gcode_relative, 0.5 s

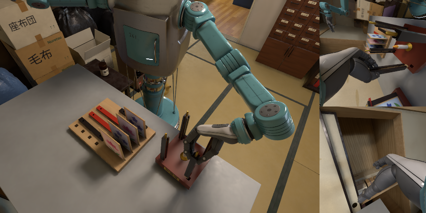R 525 -292 480, 85 26 -45, 44 -83 36, 96, tips 15 -12 123, 21 106 124, 4 106 125. L 618 444 202, 60 -15 -79, 22 98 -2, 12, tips 15 -34 124, 24 -60 125, 6 -61 124. Base. Camera 868 434 690, -59 -26 -77, -43 90 3

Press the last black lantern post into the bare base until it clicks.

T2 G91 G1 X-2.6 Y4.9 Z-9.0 A0.0 B0.0 C-0.3 S0.6
